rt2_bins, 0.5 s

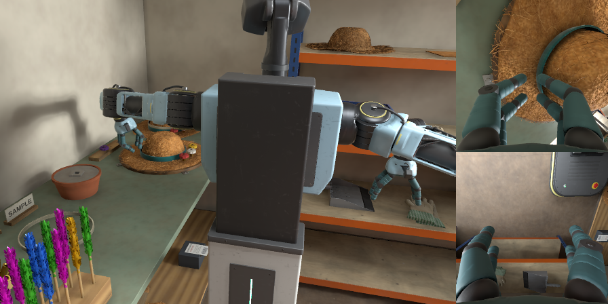R 271 -388 845, 0 0 -100, 0 100 0, 112, tips 19 -66 131, 19 66 131, -19 66 131, -19 -66 131. L 482 599 831, 22 -22 -95, 66 -68 32, 15, tips 18 15 131, 19 -16 131, -19 -15 131, -19 16 131. Base. Camera -823 -69 1386, 91 18 -37, 21 -98 3

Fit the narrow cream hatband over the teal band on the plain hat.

0 128 128 128 128 128 128 0 128 128 128 128 128 128 128 128 128 128 128 128 124 129 143 131 128 116 210 128 130 128 128 126 128 128 126 128 128 130 128 128 128 128
